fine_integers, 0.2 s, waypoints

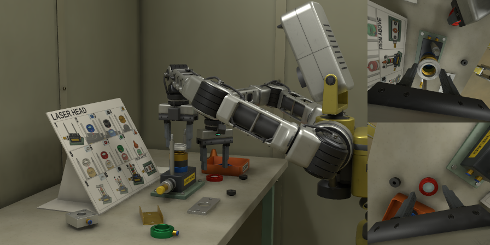R 424 -147 49, 0 1 -100, 72 69 0, 66. L 491 12 145, 0 0 -100, -100 2 0, 55. Base. Camera -50 1498 441, 33 -93 -14, -94 -33 0
42388,-14724,4929,-12256,-28878,-66,6646,49146,1154,14492,21969,-22428,-15,5475,0,0,0

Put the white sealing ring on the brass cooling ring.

42200,-14791,4529,-12257,-28878,-66,6646,49146,1154,14292,21932,-22466,22,4488,1,2,5
